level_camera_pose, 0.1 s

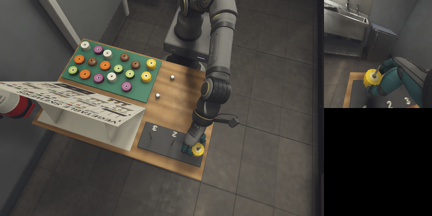R 122 574 63, 25 92 -31, -78 0 -62, 37, tips 13 11 104, 17 63 105, 3 60 105. Base. Camera 690, 1 94 34, 100 -1 0
R530643266525592469422500438037t500500500i500500500m500500500 B500500500

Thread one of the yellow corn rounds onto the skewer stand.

R530655266525592469422500438022t499515498i500491499m500495499
